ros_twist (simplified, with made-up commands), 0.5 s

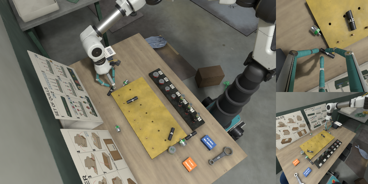R 593 -443 38, -7 10 -99, 87 49 -1, 25, tips 0 -19 200, 16 9 199, -16 9 199. Base. Camera 765 130 946, -25 -43 -87, -82 57 -4

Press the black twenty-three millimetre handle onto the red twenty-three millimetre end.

twist: {linear: {x: -0.002, y: 0.003, z: -0.033}, angular: {x: 0.01, y: -0.01, z: 0.00}}
gripper: {position: 0.025}
thumb: {thumb_x: 0.000, thumb_y: 0.000, thumb_z: 0.000}
index: {index_x: 0.000, index_y: 0.000, index_z: 0.000}
middle: {middle_x: 0.000, middle_y: 0.000, middle_z: 0.000}
cmd_vel: {linear: {x: 0.000, y: 0.000}, angular: {z: 0.000}}
